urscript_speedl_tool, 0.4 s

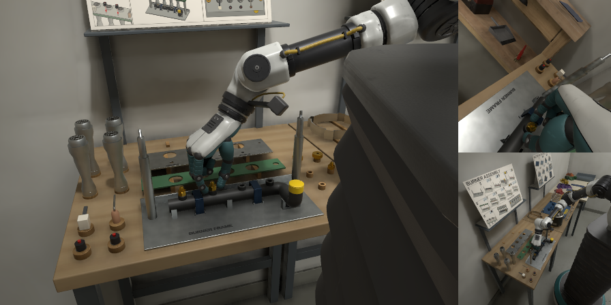R -39 338 551, 0 100 1, -87 1 -50, 8, tips 15 30 124, 15 64 126, 6 43 74, -10 40 66, -21 39 60. Base. Camera 393, -1 44 90, 100 2 0

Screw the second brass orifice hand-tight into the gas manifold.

speedl(in_tool([0.002, -0.001, -0.002, -0.01, 0.00, -1.67]), a=5)
rq_move(234)
set_thumb([0.000, 0.000, 0.000])
set_index([0.000, 0.000, 0.000])
set_middle([0.000, 0.000, 0.000])
set_ring([0.000, 0.000, 0.000])
set_little([0.000, 0.000, 0.000])
set_base([0.000, 0.000, 0.000])
